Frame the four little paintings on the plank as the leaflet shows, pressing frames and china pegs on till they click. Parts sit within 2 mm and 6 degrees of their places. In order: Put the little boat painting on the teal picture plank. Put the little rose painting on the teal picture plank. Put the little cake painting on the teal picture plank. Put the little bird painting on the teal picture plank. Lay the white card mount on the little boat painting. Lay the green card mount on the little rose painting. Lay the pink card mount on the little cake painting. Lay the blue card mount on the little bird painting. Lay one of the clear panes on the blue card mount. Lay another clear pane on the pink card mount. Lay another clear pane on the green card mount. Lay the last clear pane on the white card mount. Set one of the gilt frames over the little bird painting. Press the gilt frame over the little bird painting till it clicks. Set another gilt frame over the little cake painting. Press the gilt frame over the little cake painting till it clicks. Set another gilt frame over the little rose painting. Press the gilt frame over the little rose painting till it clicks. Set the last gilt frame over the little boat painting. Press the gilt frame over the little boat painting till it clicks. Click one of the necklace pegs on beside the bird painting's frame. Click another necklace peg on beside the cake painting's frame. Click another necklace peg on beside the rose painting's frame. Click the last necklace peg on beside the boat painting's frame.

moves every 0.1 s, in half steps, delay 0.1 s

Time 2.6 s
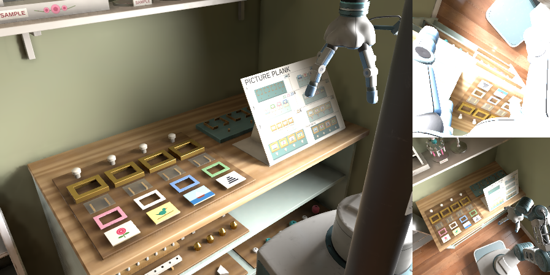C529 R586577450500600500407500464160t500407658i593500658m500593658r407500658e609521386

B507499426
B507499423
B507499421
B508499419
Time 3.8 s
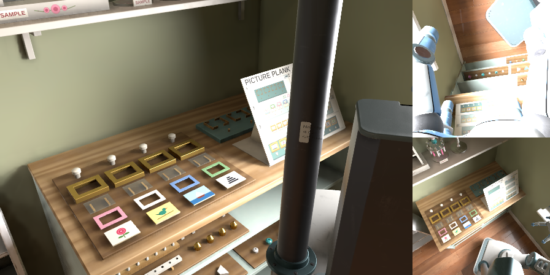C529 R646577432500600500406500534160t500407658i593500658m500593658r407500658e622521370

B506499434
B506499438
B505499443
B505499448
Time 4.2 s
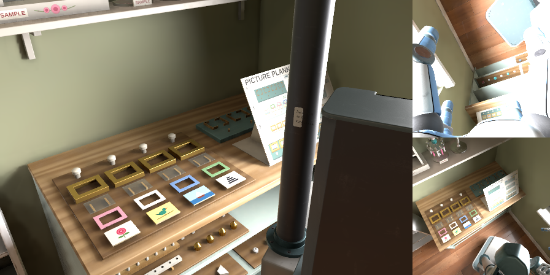C529 R660577420500600500415500552160t500407658i593500658m500593658r407500658e623521363

B504499454
B504499460
B503500466
R499500502 B502500472
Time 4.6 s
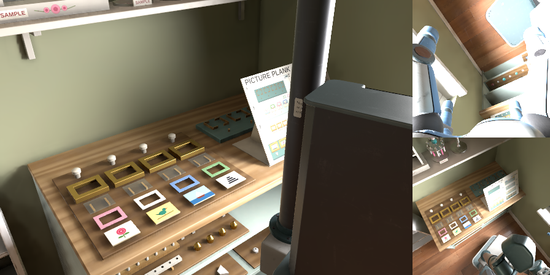C529 R668577410500600500423500564160t500407658i593500658m500593658r407500658e624521359

B502500479
B501500486
R500500503 B500500493
B501500500
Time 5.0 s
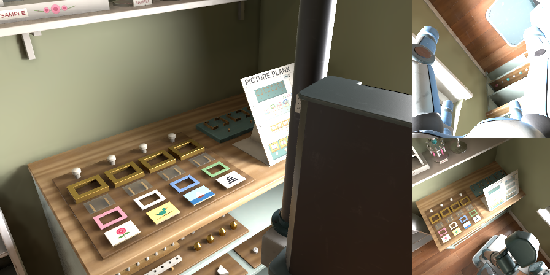C529 R670577406500600500427500568160t500407658i593500658m500593658r407500658e623521357

B502500507
B505500516
B507500524
B509500532
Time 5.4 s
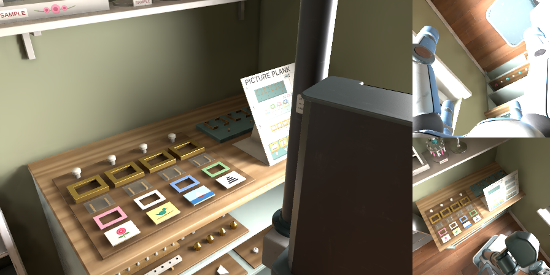C529 R670577411500600500424500565160t500407658i593500658m500593658r407500658e625521360

B512500538
B514500545
R500500503 B516500551
B518501557
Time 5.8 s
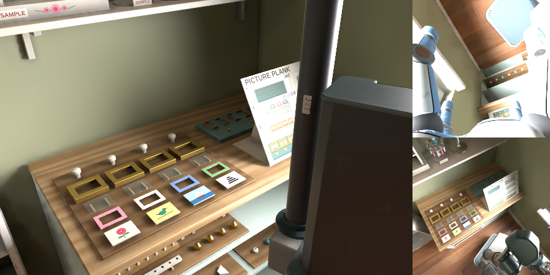C529 R668577426500600500416500555160t500407658i593500658m500593658r407500658e630521370

B519501563
B521501568
B522501572
B523502577
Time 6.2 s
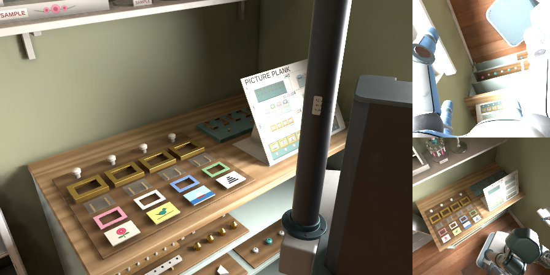C529 R660577449500600500407500537160t500407658i593500658m500593658r407500658e634521387

B525502581
B526502581
R499500503 B526502583
B526502585
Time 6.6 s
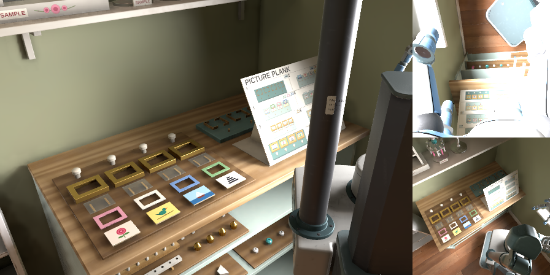C529 R648577472500600500401500517160t500407658i593500658m500593658r407500658e635521402

B526503585
B526503584
B526503581
B525503577
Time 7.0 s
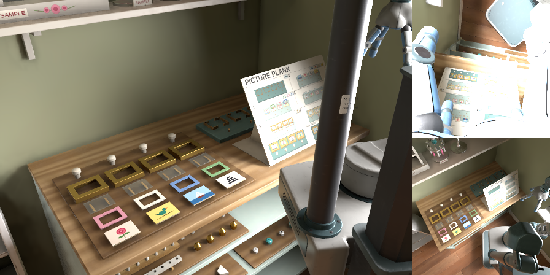C529 R625577495500600500400500491160t500407658i593500658m500593658r407500658e632521424

B524502575
B524502571
B523502569
R500500500 B521502565
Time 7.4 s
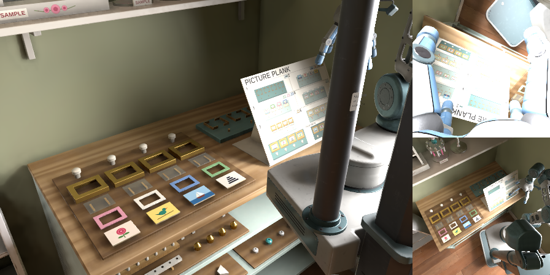C529 R602577510500600500405500468160t500407658i593500658m500593658r407500658e624521443

B519502559
B517502553
B516502547
B514501541
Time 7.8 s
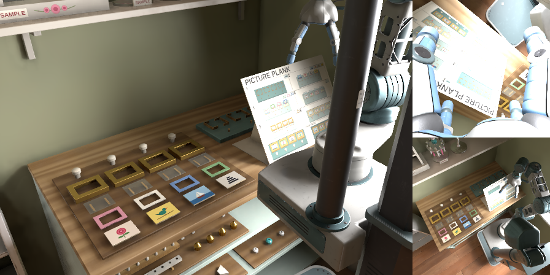C529 R578577518500600500414500450160t500407658i593500658m500593658r407500658e612521459

B511501535
R503500499 B509501529
B507501523
B505501516
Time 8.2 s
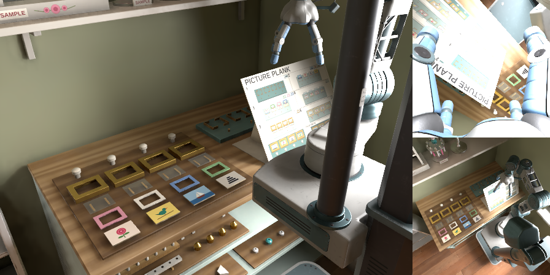C529 R568577520500600500419500442160t500407658i593500658m500593658r407500658e606521465

R502498501 B503501509
hold
hold
hold
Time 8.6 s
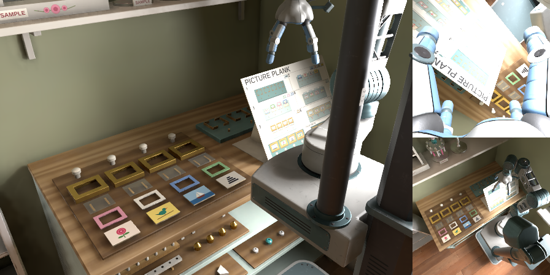C529 R566577521500600500420500441160t500407658i593500658m500593658r407500658e605521466

hold
B500500500
Ri505500498r495500498
Ri515500493r485500493
Ri525500485r475500485
hold
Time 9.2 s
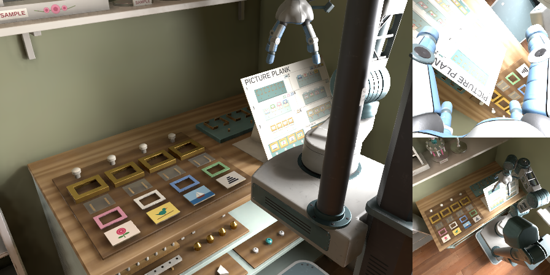C529 R566577521500600500420500441160t500407658i599500655m500593658r401500655e605521466

Ri514500490r486500490
Ri510500492r490500492
hold
hold
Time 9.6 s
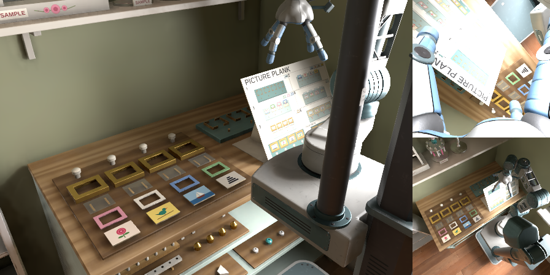C529 R566577521500600500420500441160t500407658i621500641m500593658r379500641e605521466

R487500494500504500500t500506500m500494500
R472502489500510500500t500512500m500488500
R450504480500520500500t500511500m500489500
R432504471500526500500t500511499m500489499
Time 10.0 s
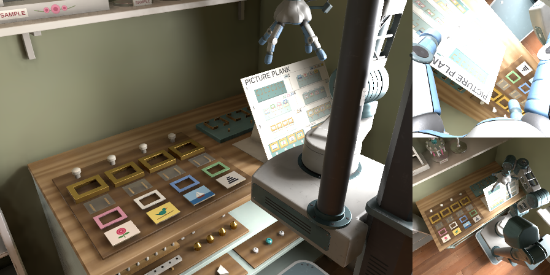C529 R563577520500600500418500443155t500413658i624500638m500587658r376500638e605521466

R415506464500532500500t500511500m500490500
R406506461500536500500t500511500m500489500
R402508459500536500500t500512500m500489500e462510515
R403508457500536500500t500511500m500489500e450512507
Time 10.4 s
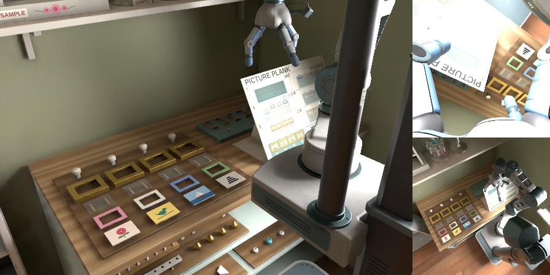C529 R546578513500600500407500464127t500428658i624500638m500574658r376500638e601522469

R403508457500536500500t500512500m500489500e442510505
R403508457500536500500t500512500m500489500e442502519
R403508457500536500500t500512500m500489500e446494534
R406512456502536501500t500512500m500488500e442492528
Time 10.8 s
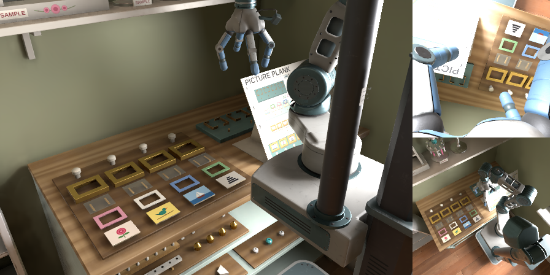C529 R523579502501600500400501494095t500445658i624500638m500559658r376500638e586523474

R413524451502536501500t500512500m500488500e441494511
R421536444502536501500t500507500m500488500e445494502
R438550441499536502500t500506500m500489500
R454564438499536502500m500494500
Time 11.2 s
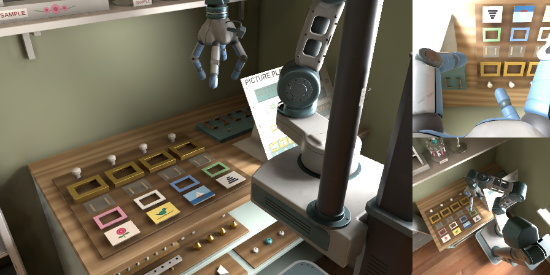C529 R505586492501600501402501522068t500458658i624500638m500545658r376500638e574521475

R469574436499536502500t500504499m500495499
R480580437499536502500t500511497i498500502m500484495r502500502
R486582438499536502500t500501500i500500499m500498500r500500499
R486582438499536502500t500497501
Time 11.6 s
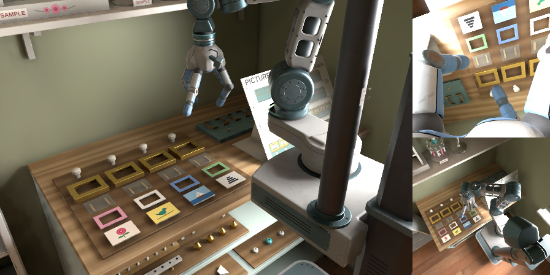C529 R499600480501600501410500545054t500464657i624500638m500537657r376500638e569521475

R484582437499538502500i501500499r499500499
R484584437499538502500e449496495
R486584438497536501500e438494499
R487584440497534501500m500501500e427496496
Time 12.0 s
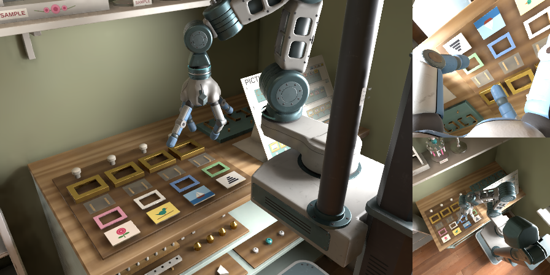C529 R495620465501600501429500570058t500461657i624500638m500538658r376500638e555521473

R488588443497524501500e419500488
R488590447e417510478
R492588461498502504500e425520475
R496580476e439526479
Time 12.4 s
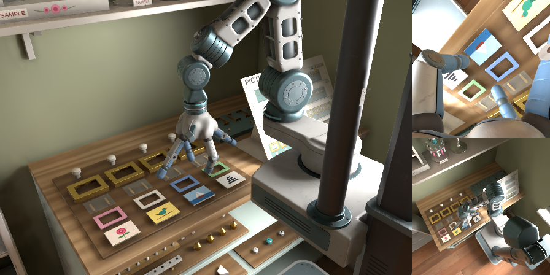C529 R492638453501600501440500580058t500461657i624500638m500539658r376500638e537523468

R501560489497500501500
R502540496
R500520500
R500506500
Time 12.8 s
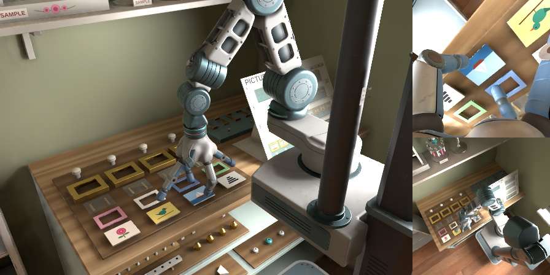C529 R491650451501600500440500580058t500461657i624500638m500539658r376500638e530526465

hold
hold
R498514499
R496526498
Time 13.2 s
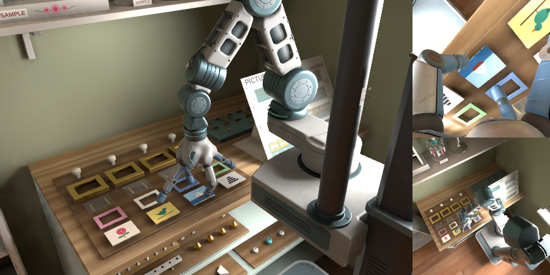C529 R491650451500600500440500580059t500461657i624500638m500539658r376500638e530526466

R496528498
R500520500
R502514501
R500510500
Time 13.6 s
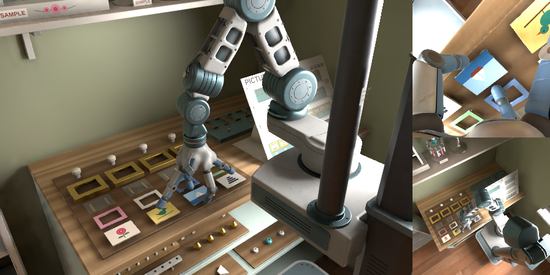C529 R491656451500600500440500580058t500461657i624500638m500539658r376500638e525529464

hold
hold
hold
Rt500505500m500495500
hold
